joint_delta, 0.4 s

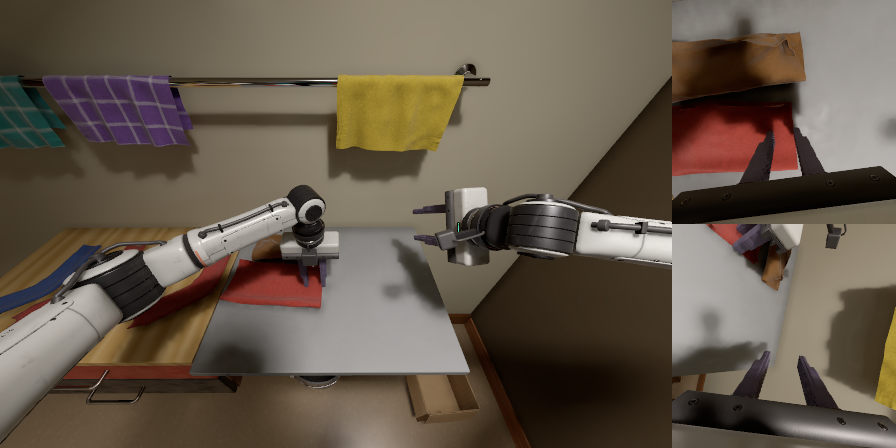R joints 98 63 -108 127 40 -52 -14, 547 -199 947, 74 20 -64, 64 6 76, 50. L joints 65 15 -73 77 65 -94 59, 502 58 781, -1 0 -100, 1 -100 0, 34. Torso joints 327. Base. Head 0 42. Camera 154 0 1303, 74 0 -67, 0 -100 0

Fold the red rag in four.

L496500498498497505498500 B500500500
